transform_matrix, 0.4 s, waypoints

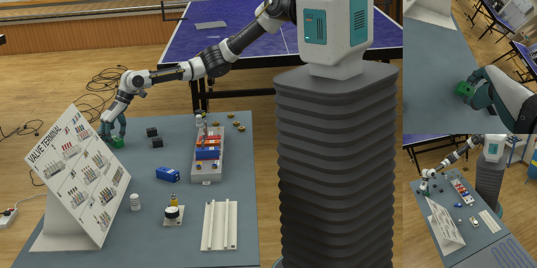R 483 -601 30, 1 0 -100, 100 -8 1, 24, tips 15 27 124, 24 66 126, 6 66 125, -10 41 62, -21 39 57. Base. Camera 1520 1132 795, -60 -72 -36, -74 66 -9
matrix: 0.079 0.997 0.007 0.483 0.997 -0.079 0.004 -0.601 0.004 0.007 -1.000 0.030; gripper: 0.024; thumb: 0.015 0.027 0.124; index: 0.024 0.066 0.126; middle: 0.006 0.066 0.125; ring: -0.010 0.041 0.062; little: -0.021 0.039 0.057
base: 0.000 0.000 0.000

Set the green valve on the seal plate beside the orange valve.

matrix: 0.171 0.985 0.007 0.486 0.985 -0.171 0.003 -0.594 0.004 0.007 -1.000 0.089; gripper: 0.009; thumb: 0.019 0.060 0.110; index: 0.021 0.047 0.119; middle: 0.005 0.050 0.118; ring: -0.010 0.041 0.058; little: -0.021 0.040 0.053
